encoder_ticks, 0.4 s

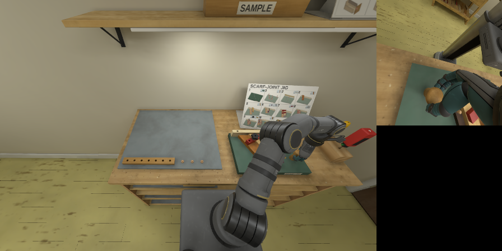R joints 26 53 -49 71 35 79 143, 343 -420 954, 40 -30 -87, -70 52 -50, 34, tips 13 14 105, 21 61 105, 6 61 105. Torso joints 574. Base. Head 0 49. Camera 18 158 1544, 66 0 -75, 0 -100 0
2345,2652,1486,2851,2445,2942,3676,34,13,14,105,21,61,105,6,61,105,574,0,0,2048,2048,2601

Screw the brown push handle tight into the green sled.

2385,2604,1561,2885,2340,2853,3174,42,13,10,105,21,66,105,6,66,105,574,0,0,2048,2048,2601
